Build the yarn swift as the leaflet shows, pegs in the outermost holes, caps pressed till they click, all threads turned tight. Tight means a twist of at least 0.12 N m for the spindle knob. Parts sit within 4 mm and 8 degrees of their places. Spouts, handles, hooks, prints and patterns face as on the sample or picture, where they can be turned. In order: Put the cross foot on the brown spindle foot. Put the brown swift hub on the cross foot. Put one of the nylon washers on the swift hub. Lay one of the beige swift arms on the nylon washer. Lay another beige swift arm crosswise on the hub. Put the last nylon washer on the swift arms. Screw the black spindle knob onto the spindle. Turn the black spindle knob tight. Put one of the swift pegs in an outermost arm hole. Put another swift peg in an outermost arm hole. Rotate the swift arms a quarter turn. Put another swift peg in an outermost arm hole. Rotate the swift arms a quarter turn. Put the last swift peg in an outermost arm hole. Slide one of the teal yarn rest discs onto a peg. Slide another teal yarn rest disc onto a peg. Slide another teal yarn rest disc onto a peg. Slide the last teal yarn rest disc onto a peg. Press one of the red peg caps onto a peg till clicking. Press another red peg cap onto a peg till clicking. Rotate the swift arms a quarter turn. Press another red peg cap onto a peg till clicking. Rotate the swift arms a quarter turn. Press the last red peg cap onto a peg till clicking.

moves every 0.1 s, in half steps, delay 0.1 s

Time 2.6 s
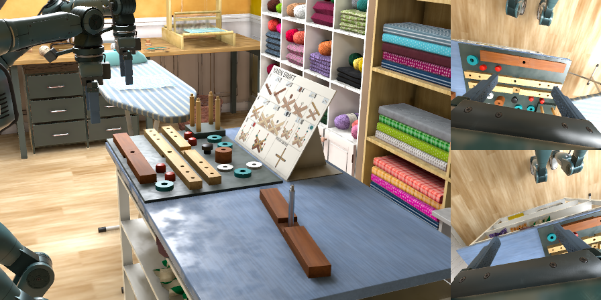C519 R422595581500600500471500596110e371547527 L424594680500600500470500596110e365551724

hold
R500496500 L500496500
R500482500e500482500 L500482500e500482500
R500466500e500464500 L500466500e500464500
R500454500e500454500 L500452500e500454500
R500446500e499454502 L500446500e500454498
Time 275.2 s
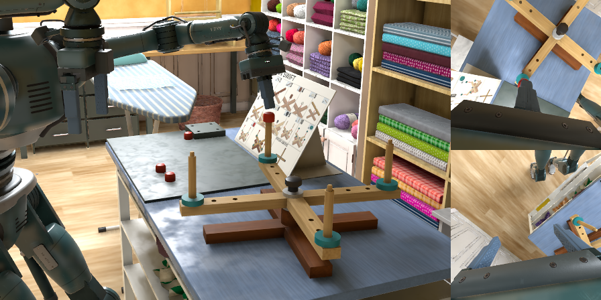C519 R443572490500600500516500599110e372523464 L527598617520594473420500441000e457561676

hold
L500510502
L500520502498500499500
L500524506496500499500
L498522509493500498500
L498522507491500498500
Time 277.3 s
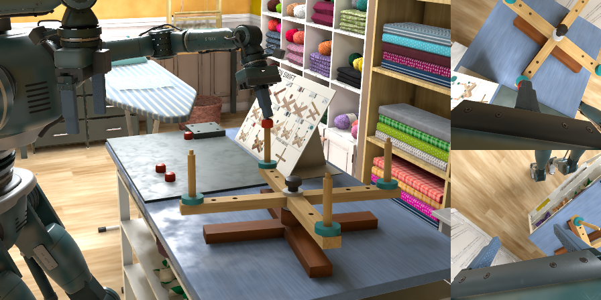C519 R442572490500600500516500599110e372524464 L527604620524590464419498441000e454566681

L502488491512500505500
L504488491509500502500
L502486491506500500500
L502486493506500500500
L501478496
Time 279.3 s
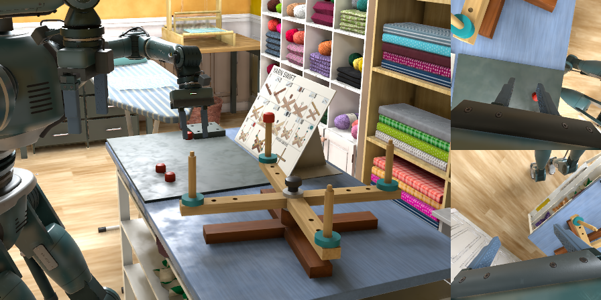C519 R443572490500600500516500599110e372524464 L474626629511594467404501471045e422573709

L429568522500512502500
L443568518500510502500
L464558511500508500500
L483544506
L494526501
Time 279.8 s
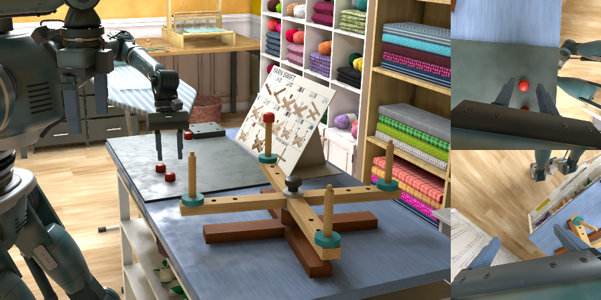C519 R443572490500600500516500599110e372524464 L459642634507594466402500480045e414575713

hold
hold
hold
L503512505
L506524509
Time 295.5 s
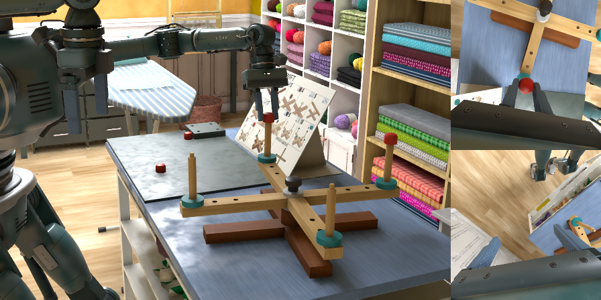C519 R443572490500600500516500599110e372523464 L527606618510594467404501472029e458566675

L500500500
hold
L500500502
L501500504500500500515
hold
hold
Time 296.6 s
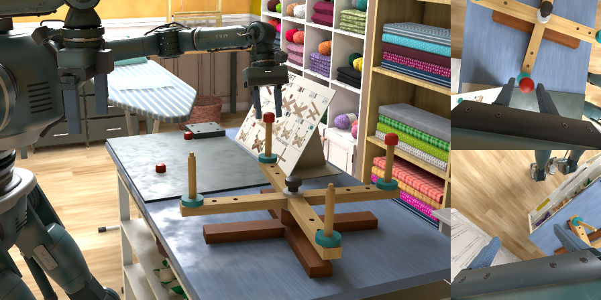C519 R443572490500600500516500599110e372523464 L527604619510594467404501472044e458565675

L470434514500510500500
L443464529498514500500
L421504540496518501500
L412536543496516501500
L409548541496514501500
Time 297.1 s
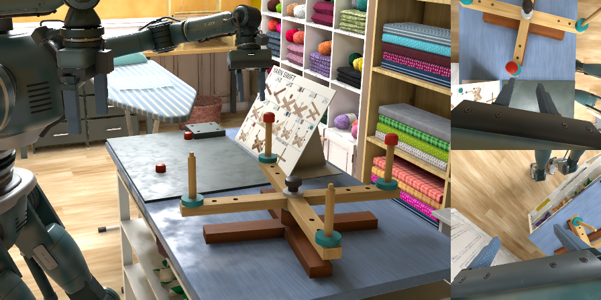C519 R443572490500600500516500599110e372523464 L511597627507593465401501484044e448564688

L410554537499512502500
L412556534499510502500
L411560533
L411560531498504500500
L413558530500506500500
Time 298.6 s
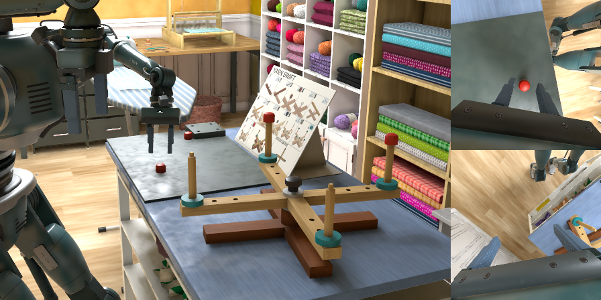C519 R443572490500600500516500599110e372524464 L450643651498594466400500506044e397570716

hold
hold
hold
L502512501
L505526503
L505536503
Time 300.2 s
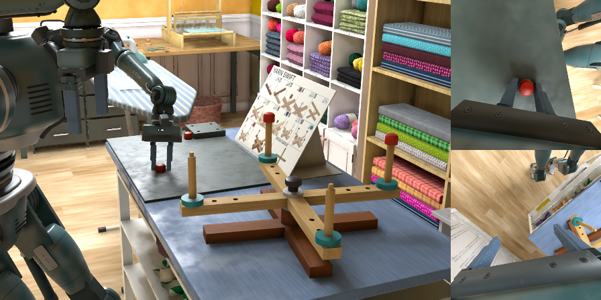C519 R443572490500600500516500599110e372524464 L451655652498594466400500506030e401572716

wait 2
L500498500
L500482500
L500462500
L502438493
L506424484
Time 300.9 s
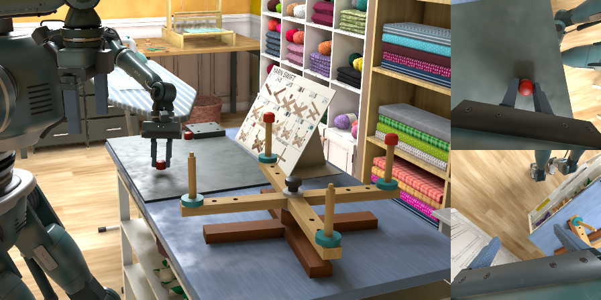C519 R443572490500600500516500599110e372524464 L451650652498594466400500506029e398570716

L519424460
L531432436498498500500
L539446416e586514482
L541458407e602510472
L540464403500498500500e610502460
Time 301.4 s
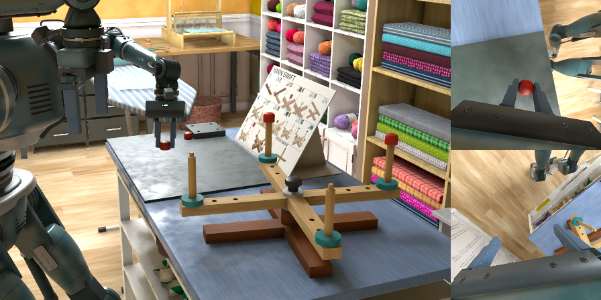C519 R443572490500600500516500599110e372523464 L458632637498594465400500505029e414573712

L536464404e603502451
L533460403
L529460402500498500500
L527460401
L527458401
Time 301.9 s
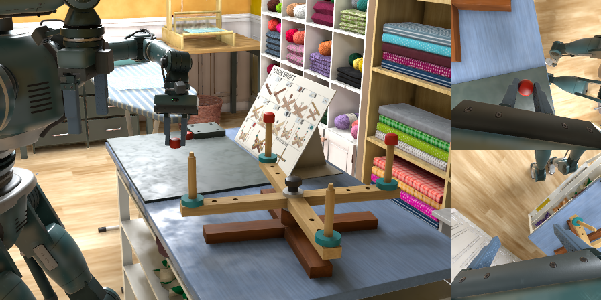C519 R443572490500600500516500599110e372523464 L467623614499594466400500504029e436573701

L525456403500498500500
L524456405e564474418
L525456403500498498500
L525456403500496498500
L525452403
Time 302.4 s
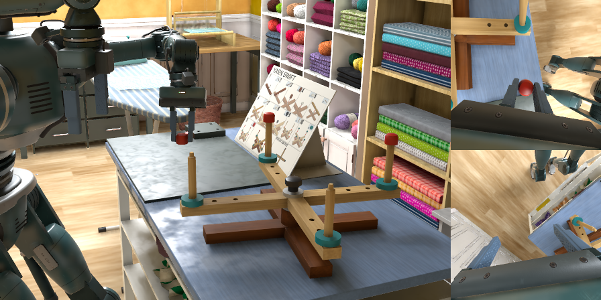C519 R443572490500600500516500599110e372524464 L474611588499594466400500502029e456567678

L526452405498498500500
L524458407498498500500
L523468412500496498500
L517490436
L511510460
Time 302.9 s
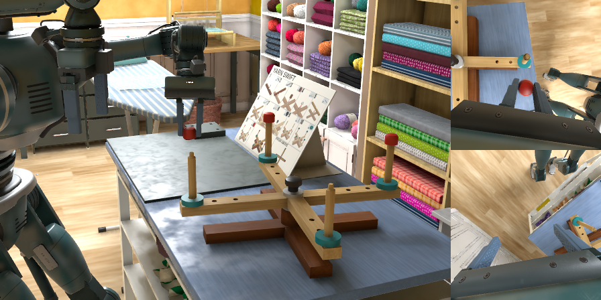C519 R443572490500600500516500599110e372524464 L480600562500594466400500499029e464561653

L506514484
hold
hold
hold
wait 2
L500500502
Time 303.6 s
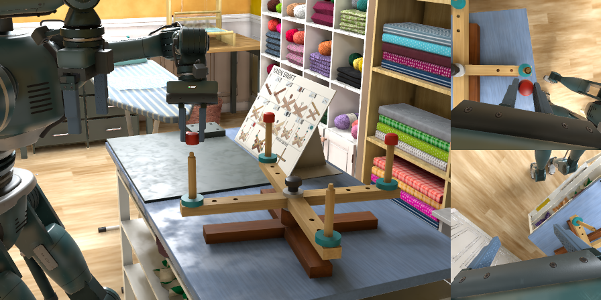C519 R443572490500600500516500599110e372524464 L482601557501594466400500499029e465562648

hold
hold
hold
L500500484
L500502467
L499504457
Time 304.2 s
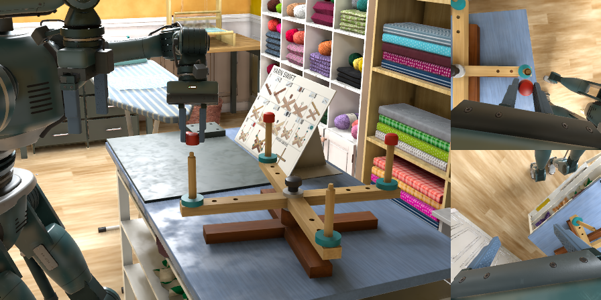C519 R443572490500600500516500599110e372524464 L482601554501594466400500499029e466562645

L500504461
L500508477
L500514492500500498500
L500518500
L498520500
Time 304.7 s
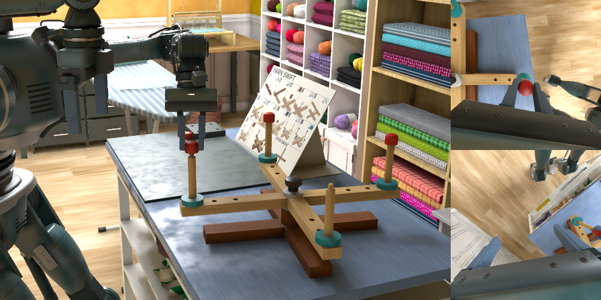C519 R443572490500600500516500599110e372524464 L482604549502594466400501499029e466563640

L498520500501500498500
L496520499501500496500
L494520500500500494500
L494518500500500494500e500496500
L496512499
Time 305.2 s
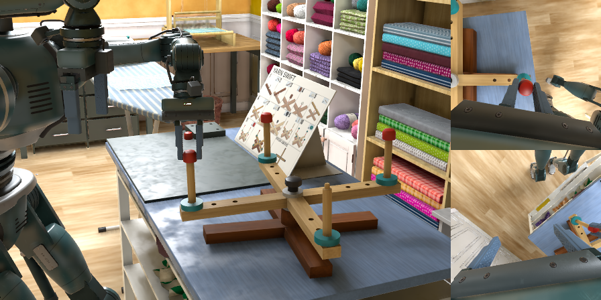C519 R443572490500600500516500599110e372524464 L480609548505594466400505499029e466564641

hold
L500506502502500500500
hold
L500506502502498500510
L502506501502498501509
L502504500500500502500
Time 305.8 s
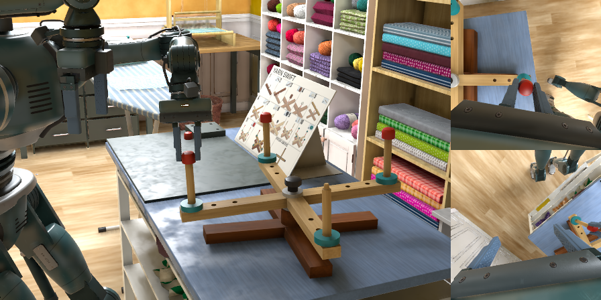C519 R443572490500600500516500599110e372524464 L480610548507594467400506498036e466563641

hold
L500496500
L500486500
L500472500
L502456500
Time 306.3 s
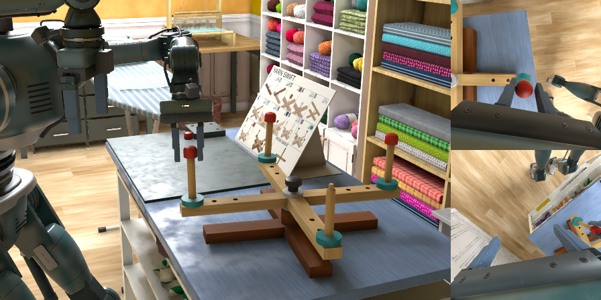C519 R443572490500600500516500599110e372524464 L480608548506594467400506498038e466562640

L504448499500500502500
L506458500500500506500
L508476500498500509500
L506490500
hold
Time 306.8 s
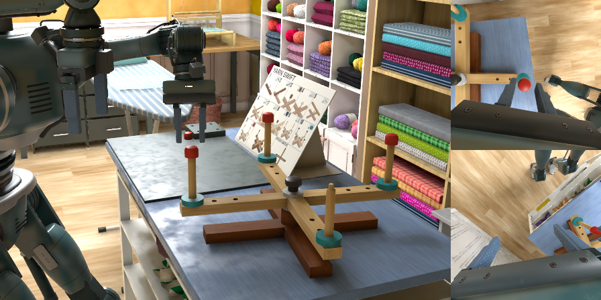C519 R443572490500600500516500599110e372524464 L482598548502594466400501498038e465559639

hold
L500500500500500500462
hold
hold
hold
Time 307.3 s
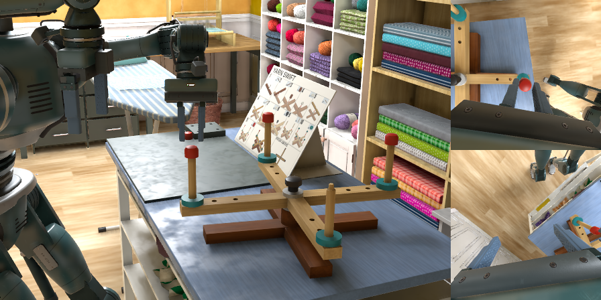C519 R443572490500600500516500599110e372524464 L482598548501594466400501498020e465559639

hold
hold
hold
hold
L498510500
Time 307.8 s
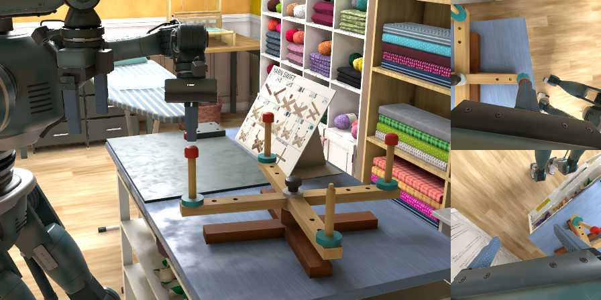C519 R443572490500600500516500599110e372524464 L482598548501594466400501498000e465559639

L498518499500500498500
L496524499501500496500
L491522498502500493500
L491524498502500493500
L491526498500500494500
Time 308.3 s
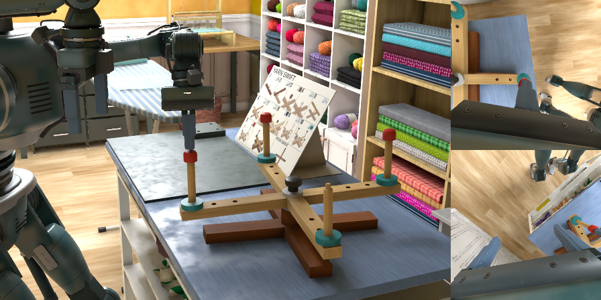C519 R443572490500600500516500599110e372524464 L481603548505594467400505498000e466560640

L496532499500500494500
L496540501503500495500
L499546502503500497500
L500552502504500499500
L503550503
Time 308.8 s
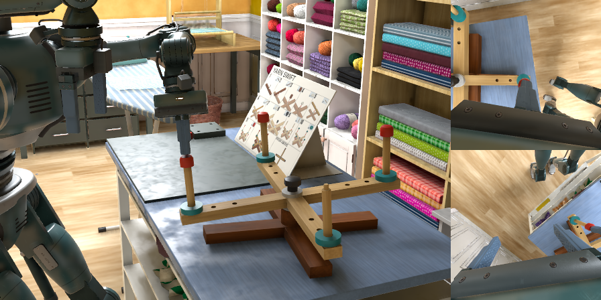C519 R442572490500600500516500599110e372524464 L479605547511593465401511498000e466561640

hold
L505548503
hold
L505544503
L507532504505500505500
L509516504506500507500
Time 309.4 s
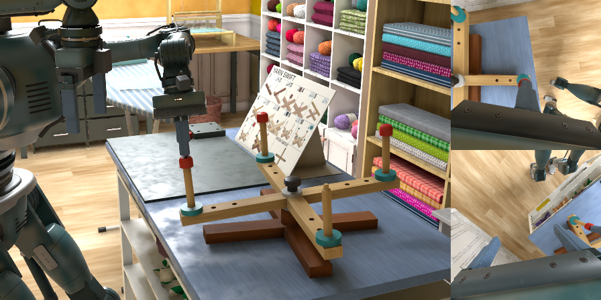C519 R442572490500600500516500599110e372524464 L479605548511593466401511498000e466561641

L511500503504500509500
L511488501502500510500
L509486502500500508500
L509486502498500507500
L509486502498500507500
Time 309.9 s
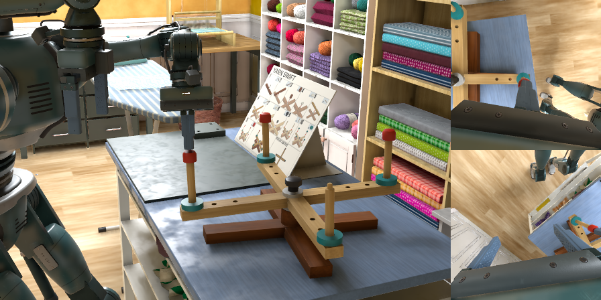C519 R443572490500600500516500599110e372524464 L481602548504594466400504499000e466560640

L506488500500500506500
L504490499
L502492500500500500540
L500496500500500500540
L500500500500500500540
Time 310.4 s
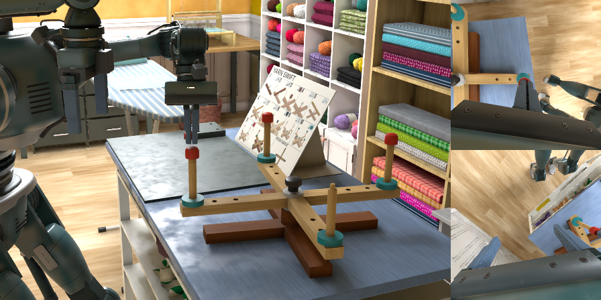C519 R443572490500600500516500599110e372524464 L482599548501594466400501499011e466560639

L500500500500500500533
hold
hold
hold
hold
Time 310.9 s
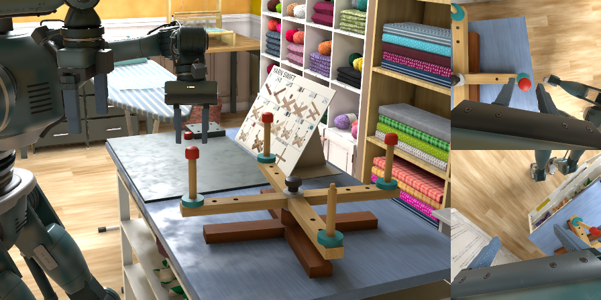C519 R443572490500600500516500599110e372524464 L482599548501594466400501499044e466560639

L500504500
L500514500
L500526502
L500532502
L500532502
L500520500
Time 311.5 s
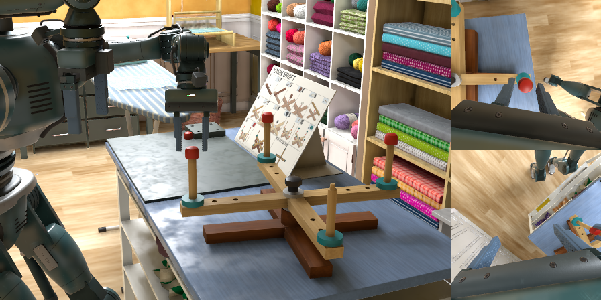C519 R443572490500600500516500599110e372524464 L482605549501594466400501499044e466562640

hold
L500500500
L500500500500500500460
L500500500500500500460
L500500500500500500461
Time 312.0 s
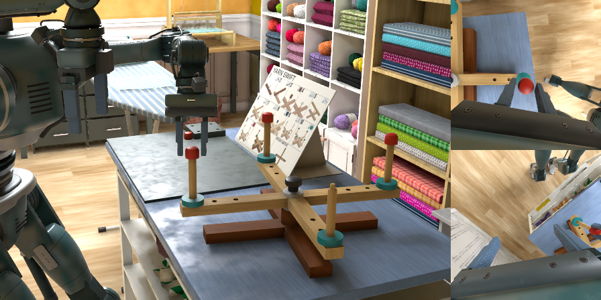C519 R443572490500600500516500599110e372524464 L482606549501594466400501499030e466563640

hold
hold
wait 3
L499500519
L496500542
L495500571
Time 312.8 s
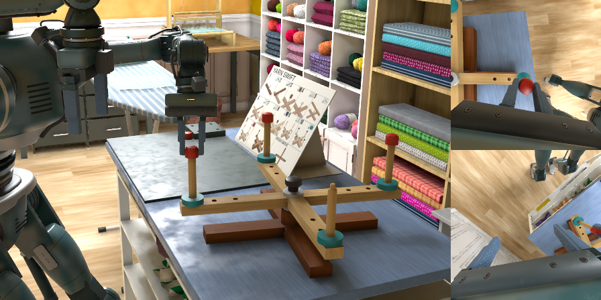C519 R443572490500600500516500599110e372524464 L482606551501594466400501499029e466563642

L499500593
L507500601
L518500603e475498591
L528500602
L537500600
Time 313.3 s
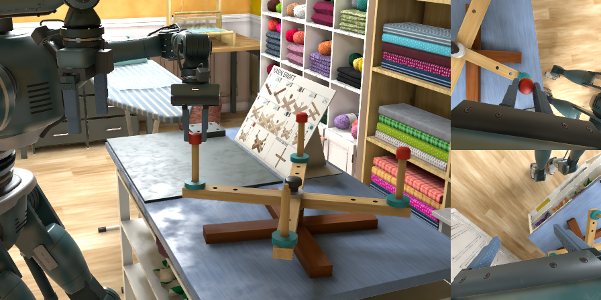C519 R443572490500600500516500599110e372524464 L484606579501594466400500499029e461564668

L549500595
L556500591
L567500586
L573500579
L579500569
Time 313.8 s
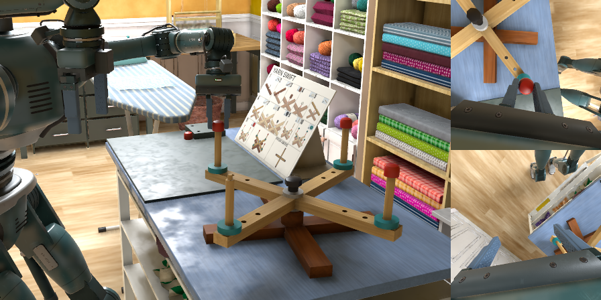C519 R443572490500600500516500599110e372524464 L498606603500594466400500499029e454567680

L583500562
L581500550
L576502541
L567502529
L554500519
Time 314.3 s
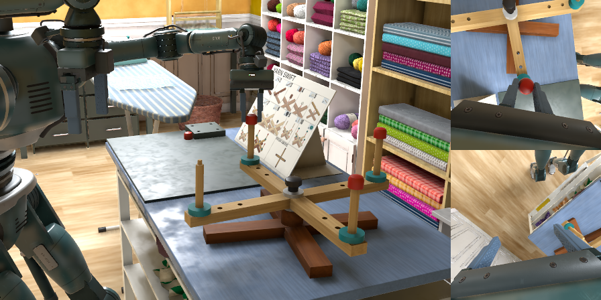C519 R443572490500600500516500599110e372524464 L517606615501594466400500499029e456567677

L547500515
L540500513
L524500506
hold
hold
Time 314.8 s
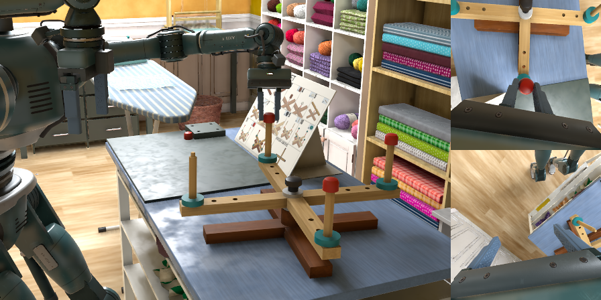C519 R443572490500600500516500599110e372524464 L527606618501594466400500499029e460567670

hold
L499500502
L497500505500500498515
hold
L498500500500500500500
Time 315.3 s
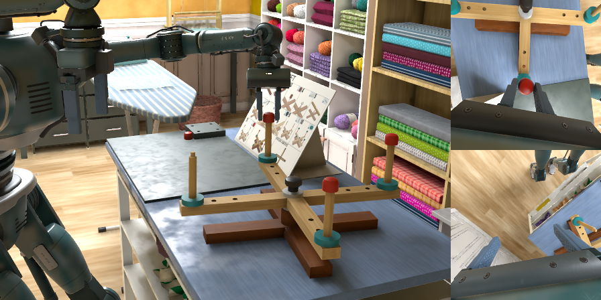C519 R443572490500600500516500599110e372524464 L526606619502594466400501499042e459567671

hold
L500498500
L500480500
L499460502500498500500
L493444512498486500500
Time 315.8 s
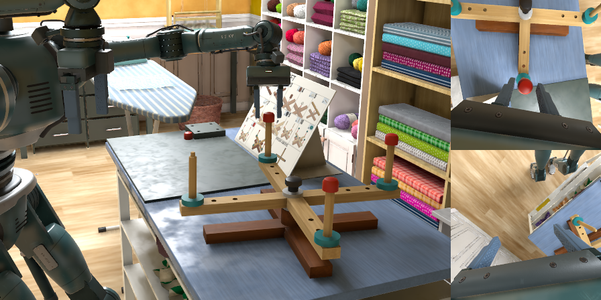C519 R443572490500600500516500599110e372524464 L526602619502594466400501498044e460565670

L484442529498474500500
L473464550498468500500e464480563
L462492563498464500500e452496580
L456514573496462501500
L455524577496460501497
